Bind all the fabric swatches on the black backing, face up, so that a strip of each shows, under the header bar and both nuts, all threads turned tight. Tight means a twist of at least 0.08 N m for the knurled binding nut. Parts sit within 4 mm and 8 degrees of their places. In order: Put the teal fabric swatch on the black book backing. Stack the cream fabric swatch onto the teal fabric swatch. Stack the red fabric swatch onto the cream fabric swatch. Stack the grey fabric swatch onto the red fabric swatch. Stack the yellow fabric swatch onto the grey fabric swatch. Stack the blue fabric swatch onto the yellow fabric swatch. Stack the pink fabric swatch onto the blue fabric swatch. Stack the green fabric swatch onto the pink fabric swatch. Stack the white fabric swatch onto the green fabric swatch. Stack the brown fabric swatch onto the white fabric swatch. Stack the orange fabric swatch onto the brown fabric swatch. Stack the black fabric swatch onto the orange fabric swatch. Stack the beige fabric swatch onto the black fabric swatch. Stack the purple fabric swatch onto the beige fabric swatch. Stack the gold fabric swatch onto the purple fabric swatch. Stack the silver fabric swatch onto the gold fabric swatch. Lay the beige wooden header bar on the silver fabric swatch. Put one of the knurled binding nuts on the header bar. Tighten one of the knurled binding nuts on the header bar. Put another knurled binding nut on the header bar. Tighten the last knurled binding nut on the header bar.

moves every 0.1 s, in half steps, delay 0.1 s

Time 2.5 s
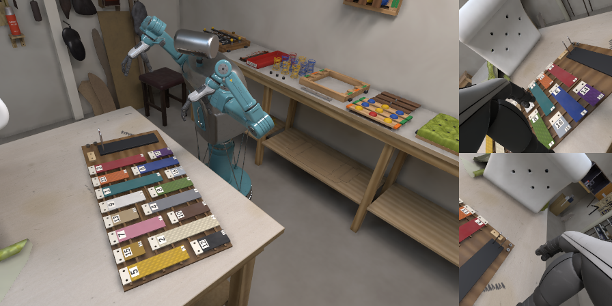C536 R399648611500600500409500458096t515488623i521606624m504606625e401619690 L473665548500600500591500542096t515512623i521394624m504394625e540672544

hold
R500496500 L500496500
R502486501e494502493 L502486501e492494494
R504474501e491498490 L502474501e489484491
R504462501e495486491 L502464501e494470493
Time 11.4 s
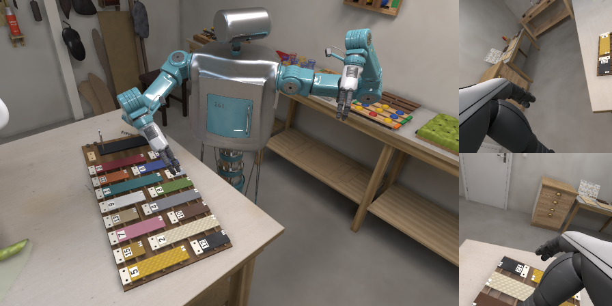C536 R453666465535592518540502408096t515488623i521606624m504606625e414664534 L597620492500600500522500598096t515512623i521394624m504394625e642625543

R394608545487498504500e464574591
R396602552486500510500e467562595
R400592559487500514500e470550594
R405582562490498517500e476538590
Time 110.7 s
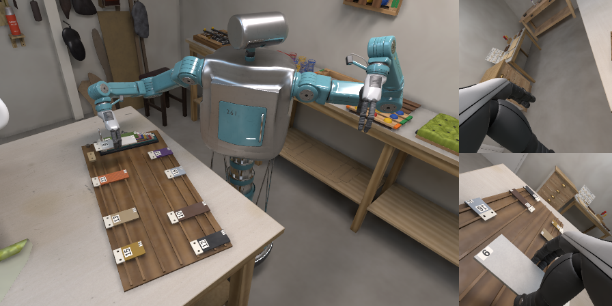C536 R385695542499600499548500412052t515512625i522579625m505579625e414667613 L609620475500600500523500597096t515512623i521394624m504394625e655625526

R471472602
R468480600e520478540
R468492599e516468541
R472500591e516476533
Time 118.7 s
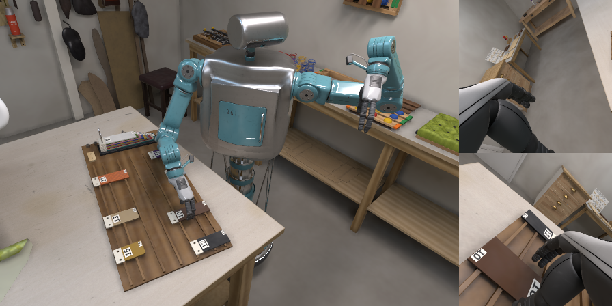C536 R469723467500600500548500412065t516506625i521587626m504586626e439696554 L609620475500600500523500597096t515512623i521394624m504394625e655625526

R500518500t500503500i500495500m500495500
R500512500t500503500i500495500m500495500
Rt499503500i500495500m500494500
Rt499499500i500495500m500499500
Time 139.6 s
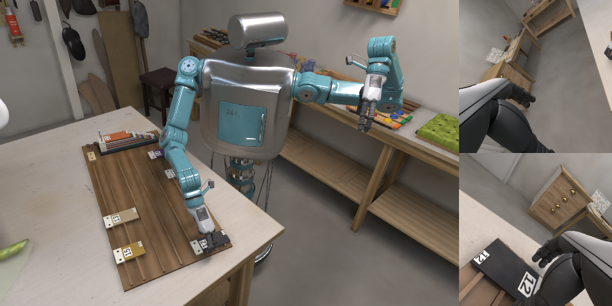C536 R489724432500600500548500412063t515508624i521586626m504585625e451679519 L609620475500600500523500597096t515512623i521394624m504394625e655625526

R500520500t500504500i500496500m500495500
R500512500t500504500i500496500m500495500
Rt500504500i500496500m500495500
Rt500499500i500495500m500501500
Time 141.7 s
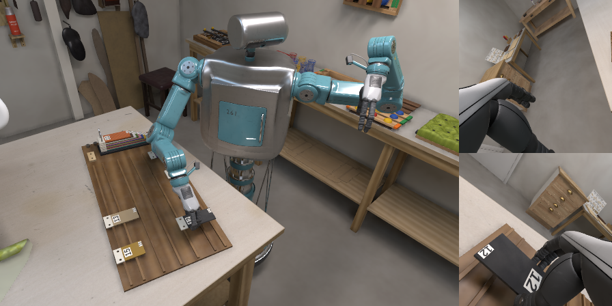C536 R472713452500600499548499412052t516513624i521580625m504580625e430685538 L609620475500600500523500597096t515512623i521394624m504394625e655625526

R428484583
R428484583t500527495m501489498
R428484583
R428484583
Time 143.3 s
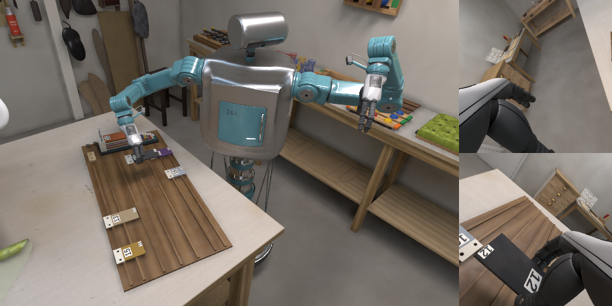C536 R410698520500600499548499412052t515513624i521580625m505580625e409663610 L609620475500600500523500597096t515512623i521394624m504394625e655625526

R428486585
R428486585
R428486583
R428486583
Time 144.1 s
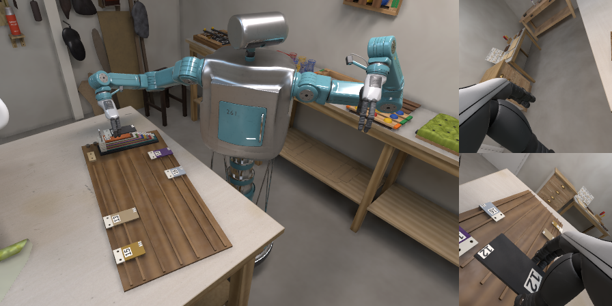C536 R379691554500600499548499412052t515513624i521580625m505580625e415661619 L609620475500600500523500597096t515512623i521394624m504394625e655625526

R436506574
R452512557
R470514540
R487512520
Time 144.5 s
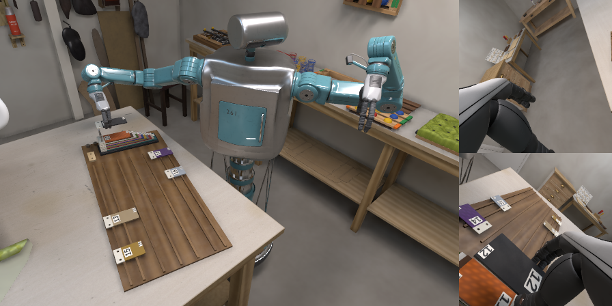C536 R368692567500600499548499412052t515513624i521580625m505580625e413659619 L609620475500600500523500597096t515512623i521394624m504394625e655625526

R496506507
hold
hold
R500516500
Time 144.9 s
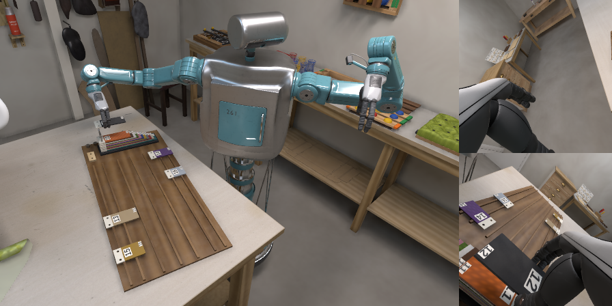C536 R366692569500600500548500412052t515513624i521580625m505580625e413659619 L609620475500600500523500597096t515512623i521394624m504394625e655625526

R500530500e503502503
R500536500
R501534502
R500528500
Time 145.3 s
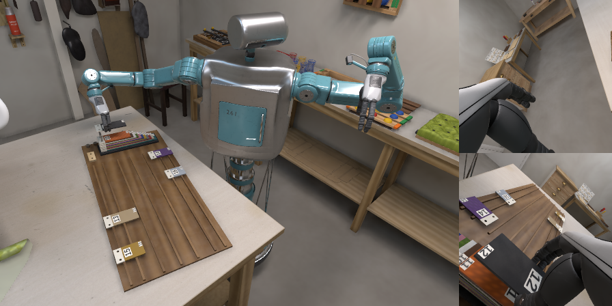C536 R366700569500600500548500412052t515513624i521580625m505580625e414660619 L609620475500600500523500597096t515512623i521394624m504394625e655625526

R500518500
R500510500
hold
hold
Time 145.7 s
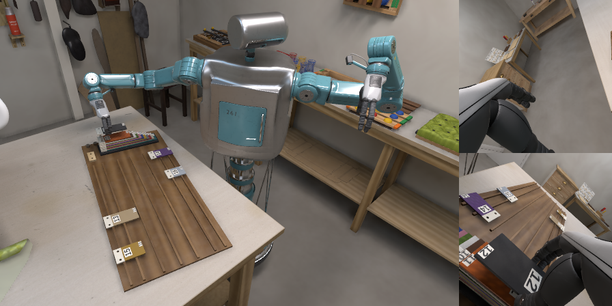C536 R366702569500600500548500412052t515513624i521580625m505580625e414661619 L609620475500600500523500597096t515512623i521394624m504394625e655625526

hold
R500510500
R500524500
R500534500
R500538500
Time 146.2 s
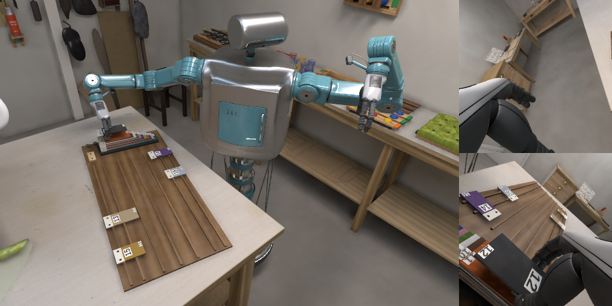C536 R366705569500600500548500412052t515513624i521580625m505580625e414662618 L609620475500600500523500597096t515512623i521394624m504394625e655625526

R502534499
R500524500
R500512500
hold
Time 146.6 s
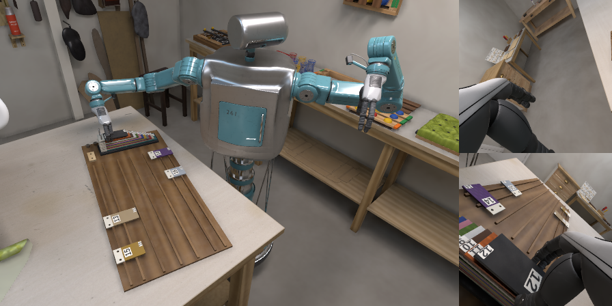C536 R366711569500600500548500412052t515513624i521580625m505580625e415664618 L609620475500600500523500597096t515512623i521394624m504394625e655625526

hold
hold
Rt501514499i500491499m500494499
R500502500t500501500i500499500m500499500
Rt500499500i500501500m500501500
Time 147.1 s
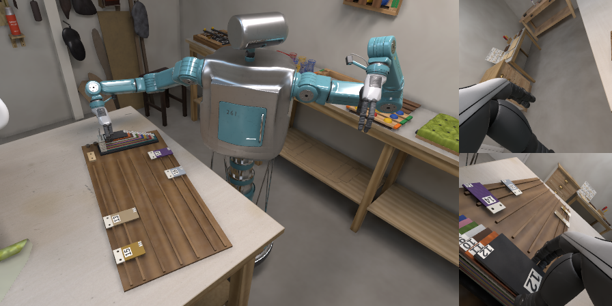C536 R367712569500600500548500412054t515511624i521580625m505580625e415664618 L609620475500600500523500597096t515512623i521394624m504394625e655625526

Rt500499500i500502500m500502500
Rt500499500i500502500m500503500
Rt500498500i500503500m500503500
Rt500493500i500508500m500507500
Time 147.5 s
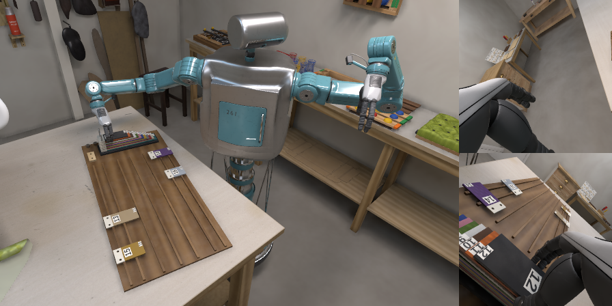C536 R367712569500600500548500412059t515509624i521583625m505583625e415664618 L609620475500600500523500597096t515512623i521394624m504394625e655625526

Rt500494500i500506500
Rt500497500
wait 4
R500498500
R501488498
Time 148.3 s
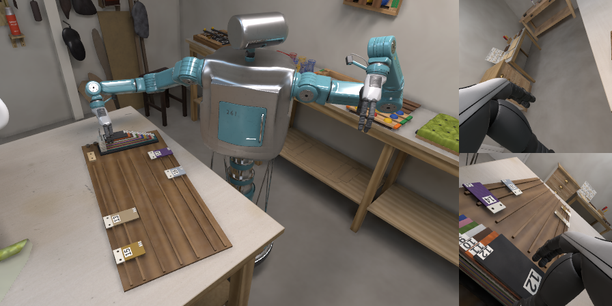C536 R367712569500600500548500412069t515504624i521589625m505589625e415664618 L609620475500600500523500597096t515512623i521394624m504394625e655625526

R504472491
R515468471
R533480439
R544492415
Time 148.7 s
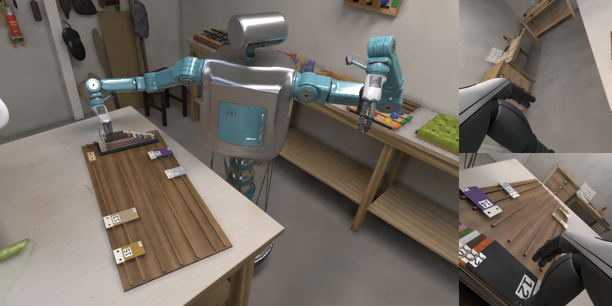C536 R369707565500600500548500412069t515504624i521589625m505589625e415664618 L609620475500600500523500597096t515512623i521394624m504394625e655625526

R550496405
R549500403e488506479
R547506401
R544510400
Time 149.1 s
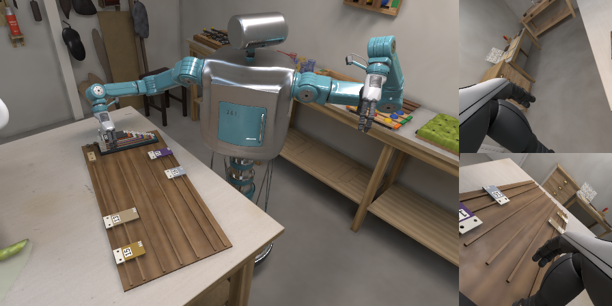C536 R379706545500600501548501412069t515504624i521589625m505589625e413666613 L609620475500600500523500597096t515512623i521394624m504394625e655625526

R544512398
R541514397
R541514397
R541514397
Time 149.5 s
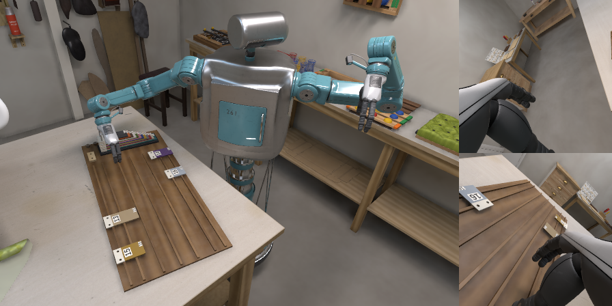C536 R389709523500600501548501412069t515504624i521589625m505589625e407667603 L609620475500600500523500597096t515512623i521394624m504394625e655625526

R541516397
R540516397
R540514397
R540514397
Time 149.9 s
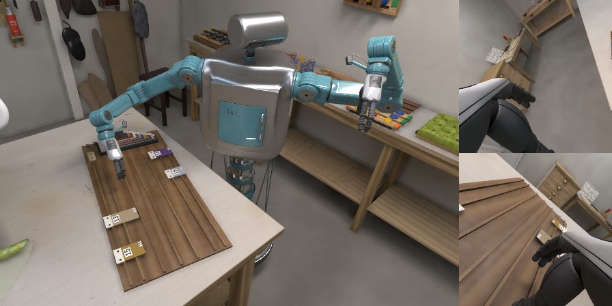C536 R398712502500600501548501412069t515504624i521589625m505589625e401667587 L609620475500600500523500597096t515512623i521394624m504394625e655625526

R540516397
R540516397
R541516397
R541516401
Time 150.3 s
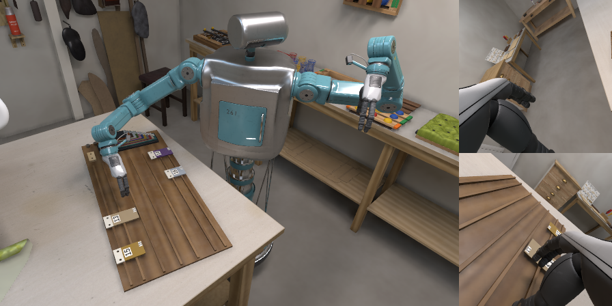C536 R407715480500600501548501412069t515504624i521589625m505589625e405673567 L609620475500600500523500597096t515512623i521394624m504394625e655625526

R540518406
R531522425
R518528453
R507524479
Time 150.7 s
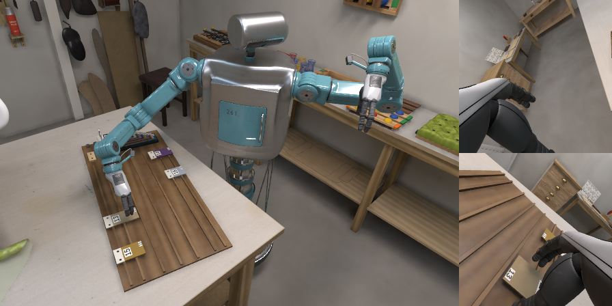C536 R414720463500600501548500412069t515504624i521589625m505589625e411676552 L609620475500600500523500597096t515512623i521394624m504394625e655625526

R503512495
R500502500
hold
hold
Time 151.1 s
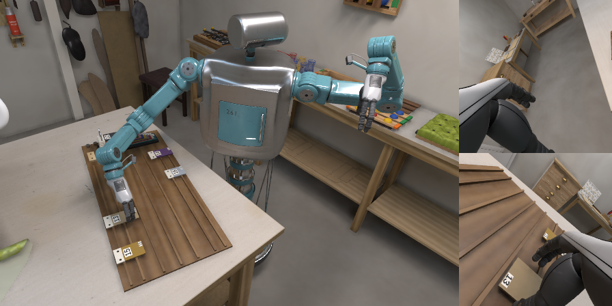C536 R415722461500600500548500412069t515504624i521589625m505589625e412677551 L609620475500600500523500597096t515512623i521394624m504394625e655625526

R498510501t500506500i500495500m500495500
R498520501
R500522500t500506500i500495500m499495500
R502518499t500505500i500495500m499495500
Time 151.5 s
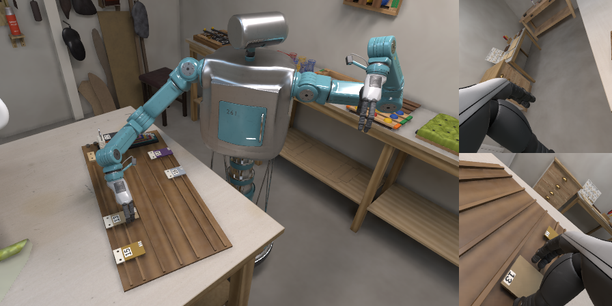C536 R415725461500600500548500412059t515510624i521584625m504584625e413678551 L609620475500600500523500597096t515512623i521394624m504394625e655625526

R500512500t500504500i500495500m500495500
Rt500499500i500495500m500495500
Rt500504500i500497500m500499500
Rt501516498i500492499m500496499
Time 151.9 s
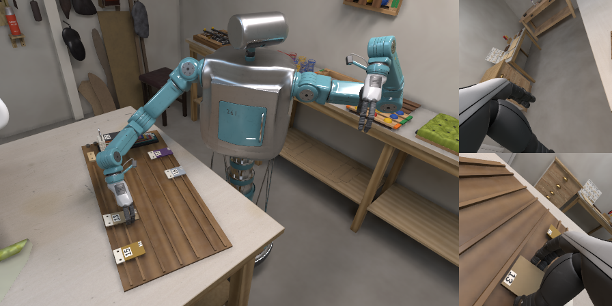C536 R415726461500600500548500412055t515511624i521580625m504581626e413678551 L609620475500600500523500597096t515512623i521394624m504394625e655625526

Rt502527496i499487498m500494498
Rt502528495i499484498m500492498
Rt502528495i499482497m500490498
Rt501526495i500483497
Rt501520496m500490499
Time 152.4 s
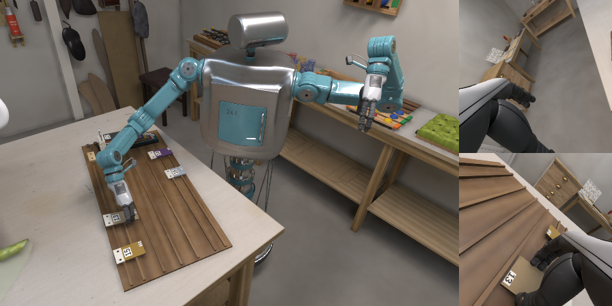C536 R415725461500600500548500412042t516519624i521574625m504578625e413678551 L609620475500600500523500597096t515512623i521394624m504394625e655625526

R501506502t501521495i500487497
R501488502t501522495m500490498
R496468509t501523494i500486497
R487452535
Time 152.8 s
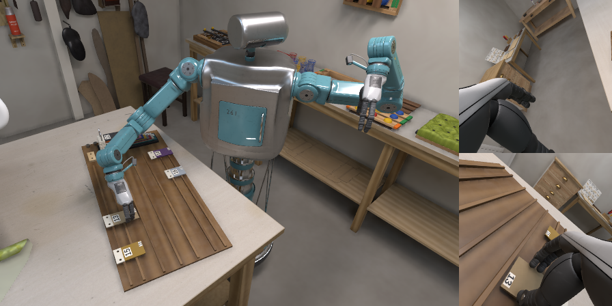C536 R414721463500600500548500412041t515519624i521573625m504577625e412677552 L609620475500600500523500597096t515512623i521394624m504394625e655625526

R477448567
R470456592499500498500
R464464602
R463468604
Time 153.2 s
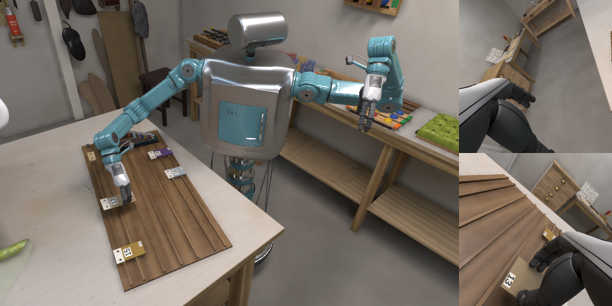C536 R408713479500600499548499412041t515519624i521573625m504577625e403672569 L609620475500600500523500597096t515512623i521394624m504394625e655625526

R463470606e477460602
R465470605e488460599
R465470603e501468593
R463468604e516484587
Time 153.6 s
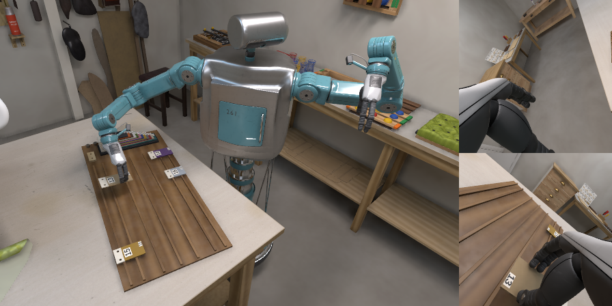C536 R401706501500600499548499412041t515519624i521573625m504577625e400664591 L609620475500600500523500597096t515512623i521394624m504394625e655625526

R463470606
R463470606
R462472606
R462472606
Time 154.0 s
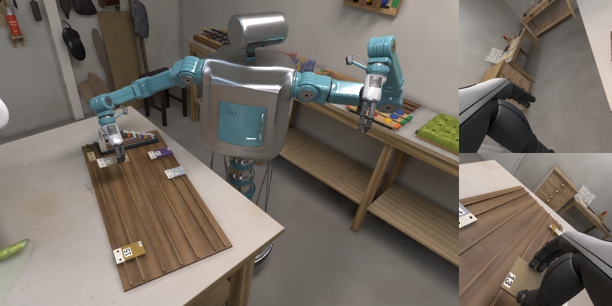C536 R392699526500600499548499412041t515519624i521573625m504577625e407665606 L609620475500600500523500597096t515512623i521394624m504394625e655625526

R462472606
R462470608
R462472608
R462476608
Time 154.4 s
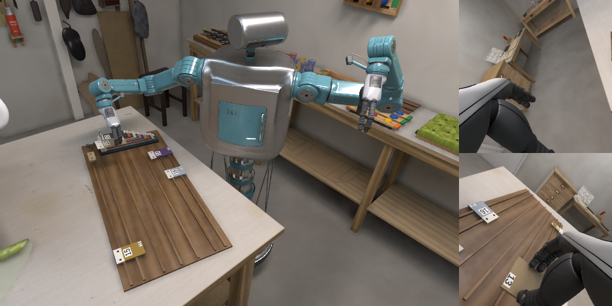C536 R385693545500600499548499412041t515519624i521573625m504577625e415665616 L609620475500600500523500597096t515512623i521394624m504394625e655625526

R462482608
R463490606e519484532
R466500599e515468537
R474508578e513474530
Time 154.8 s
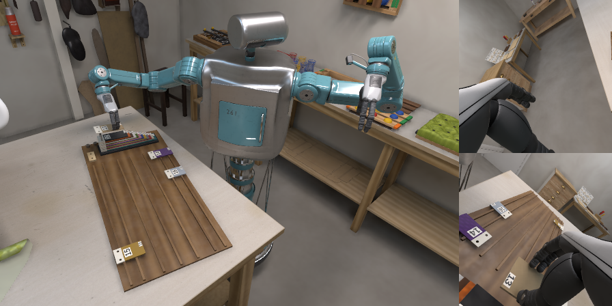C536 R377691569500600499548499412041t515519624i521573625m504577625e419662623 L609620475500600500523500597096t515512623i521394624m504394625e655625526

R483512551e509486516
R492510523
R496504507
hold
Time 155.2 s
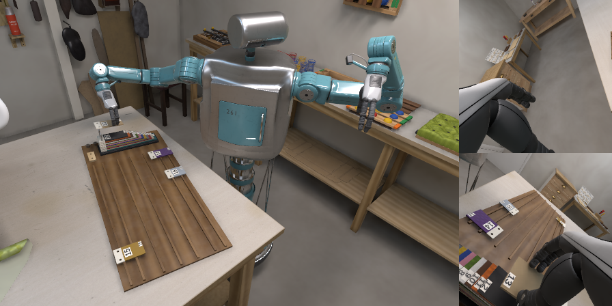C536 R375692574501600500548499412041t515519624i521573625m504577625e420660625 L609620475500600500523500597096t515512623i521394624m504394625e655625526

R500500500
R502502499
R500512500500502500500
R500524500500506500500
R500530500500506500500
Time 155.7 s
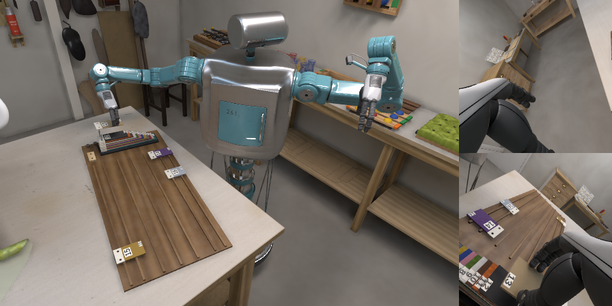C536 R375694574500600500547500412041t515519624i521573625m504577625e421661625 L609620475500600500523500597096t515512623i521394624m504394625e655625526

R500530500500504500500
R500524500
R500516500
R500508500
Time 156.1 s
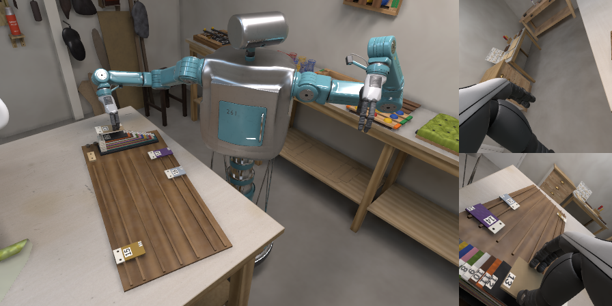C536 R375700574501600500545500410041t515519624i521573625m504577625e422663625 L609620475500600500523500597096t515512623i521394624m504394625e655625526

hold
hold
R500512500
R501526502
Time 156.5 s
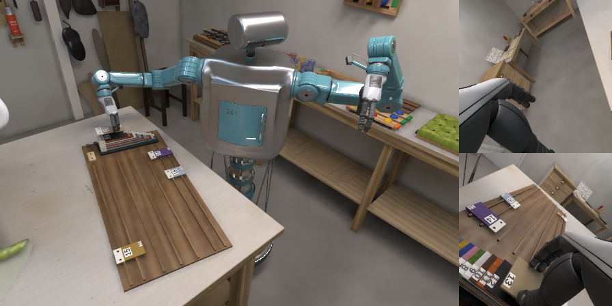C536 R375700574500600500545500411041t515519624i521573625m504577625e422663625 L609620475500600500523500597096t515512623i521394624m504394625e655625526

R501536502
R500540500
R500536500
R500526500
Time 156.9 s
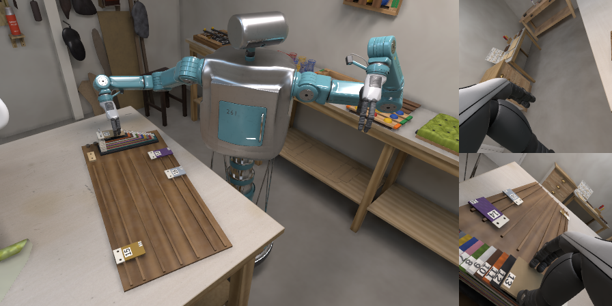C536 R375708574501600500545500410041t515519624i521573625m504577625e423666624 L609620475500600500523500597096t515512623i521394624m504394625e655625526

hold
R501514502
hold
hold
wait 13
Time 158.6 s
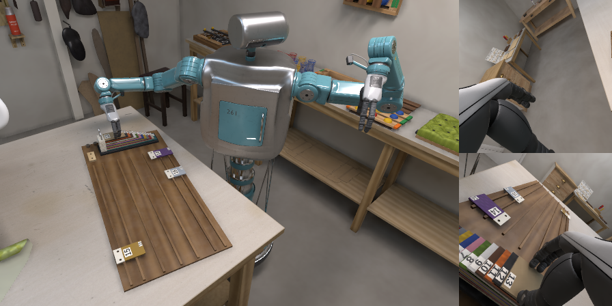C536 R375709574500600499545499411041t514519624i521573625m504577625e423666624 L610620475500600500523500597096t515512623i521394624m504394625e655625526

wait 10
Rt502522495i499488498m500492498
Rt501511499i499497500m500499500
Rt501494501i500509501m500508501
Rt501486500i500515500m500512500
R500516500t501484500i500517500m501512500
Rt501482500i500517500m500506500
Rt501484500i500504500
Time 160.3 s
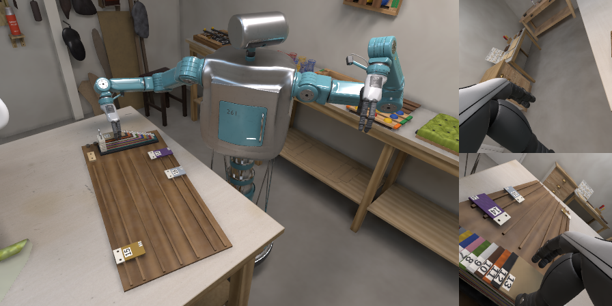C536 R375709573500600500545500411062t515512624i521590625m504589625e423666624 L610621475500600500523500597096t515512623i521394624m504394625e655625526

Rt501484499i500499500
R498512507t501485499i500497500m500499500
Rt502486499
Rt501493500
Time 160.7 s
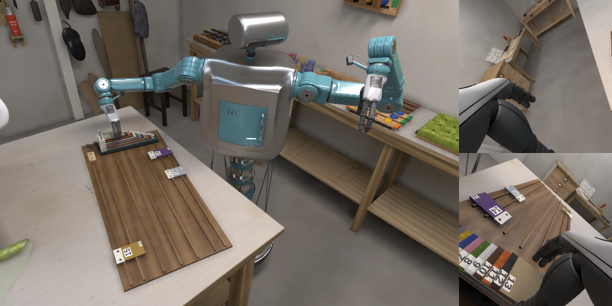C536 R375711574500600501545501411077t515497624i521589625m504589626e424666624 L609620475500600500523500597096t515512623i521394624m504394625e655625526

Rt500505501
Rt499508501
R500496500t499508500
R500490500
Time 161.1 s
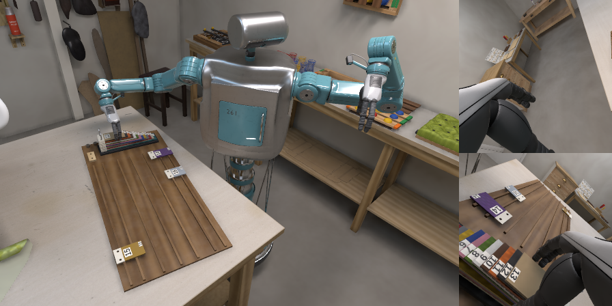C536 R375711574500600500545500410071t515503624i521589625m504589626e424666624 L609620475500600500523500597096t515512623i521394624m504394625e655625526

R500474500t500502500
R512464497
R541470490
R571484486
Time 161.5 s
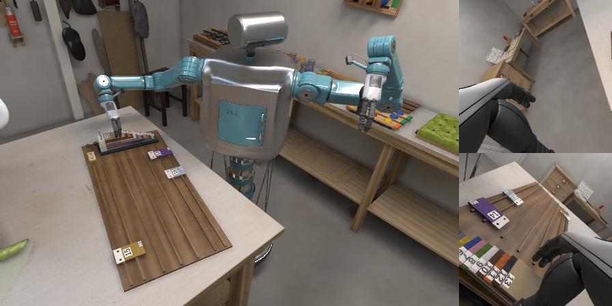C536 R379705573500600500545500411069t515505624i521589625m504589626e425666626 L609620475500600500523500597096t515512623i521394624m504394625e655625526

R591498483500498500500
R600508480
R602514479
R602514477499498498500
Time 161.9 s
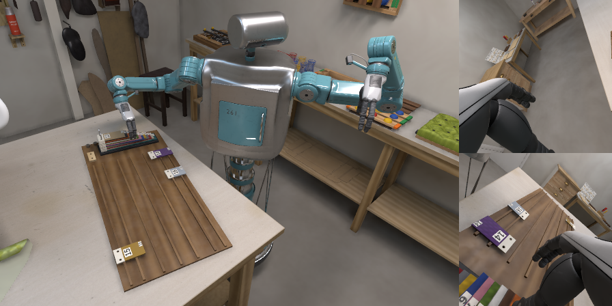C536 R399706569500600500545500411069t515505624i521589625m504589626e439670631 L609620475500600500523500597096t515512623i521394624m504394625e655625526

R602514477499496498500
R602514477
R600518480
R589528483500498500500
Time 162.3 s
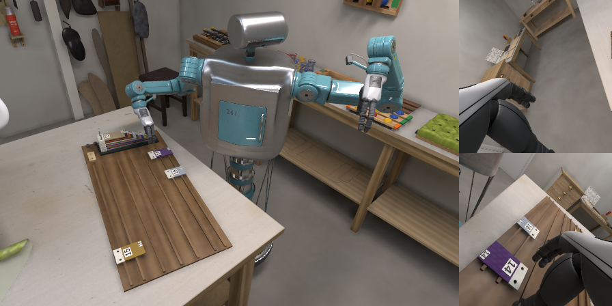C536 R420709565500600500547500412069t515505624i521589625m504589626e454672634 L609620475500600500523500597096t515512623i521394624m504394625e655625526

R565550486
R537562492
R516556498
R504538499
